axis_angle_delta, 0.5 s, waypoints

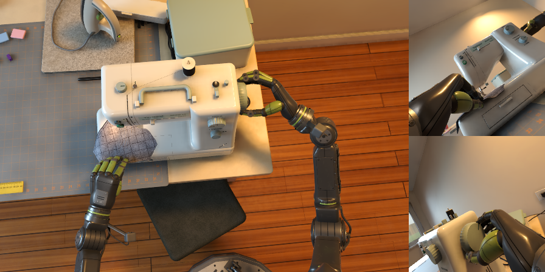R 448 -511 229, 75 64 -17, 64 -65 41, 64, tips 14 9 124, 21 88 125, 4 88 125, -12 81 122, -28 83 109. L 612 -192 83, 37 -79 -49, -20 45 -87, 0, tips 15 -40 126, 22 -52 126, 3 -50 127, -13 -47 122, -28 -49 109. Camera 313 -182 1050, 17 -22 -96, -77 -64 1

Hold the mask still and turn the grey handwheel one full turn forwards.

right position: 0.2 -0.3 -0.1; rotation: -0.71 -0.70 -0.01 43.9; gripper: 4.9; thumb: 0.3 2.4 -0.3; index: 0.0 -1.6 -0.1; middle: 0.1 -1.0 -0.1; ring: 0.0 0.0 0.0; little: 0.0 0.1 0.0
left position: 0.0 0.0 -0.3; rotation: 0.72 0.69 0.02 0.2; gripper: 0.0; thumb: 0.0 -1.4 -0.4; index: -0.1 0.8 -0.3; middle: 0.1 0.5 -0.2; ring: 0.0 -0.1 0.0; little: 0.0 0.0 0.0
